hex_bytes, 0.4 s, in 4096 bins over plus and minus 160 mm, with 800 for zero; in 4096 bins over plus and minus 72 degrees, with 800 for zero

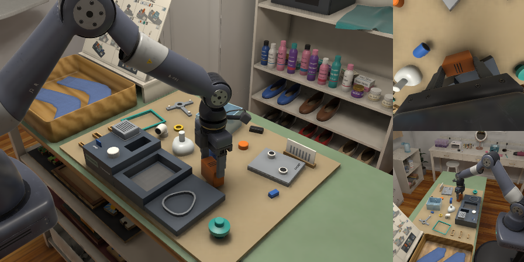R 33 654 813, 0 100 0, 49 0 -87, 68. Base. Camera 716, -1 56 83, 100 2 0

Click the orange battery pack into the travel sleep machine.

7E67DD6B67FF80A82B792800800800
